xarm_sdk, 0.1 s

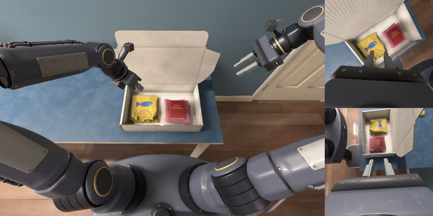R 449 -291 310, -1 60 -80, 100 1 0, 30. L 428 102 237, 23 -34 -91, -64 -76 12, 29. Base. Head 0 60. Camera 39 -1 738, 50 0 -87, 0 -100 0
right.set_servo_cartesian([449.5, -290.7, 310.5, -179.7, -37.2, 90.3])
right.set_gripper_position(228)
left.set_servo_cartesian([428.3, 101.7, 236.6, 172.5, -22.8, -37.0])
left.set_gripper_position(222)
base.move(0.0, 0.0, 0.0)
head.move(0.0, 60.2)

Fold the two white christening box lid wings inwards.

right.set_servo_cartesian([461.4, -289.4, 312.6, -180.3, -38.2, 90.1])
left.set_servo_cartesian([434.6, 127.8, 251.9, 171.5, -24.8, -42.6])
base.move(0.0, -0.1, 0.0)
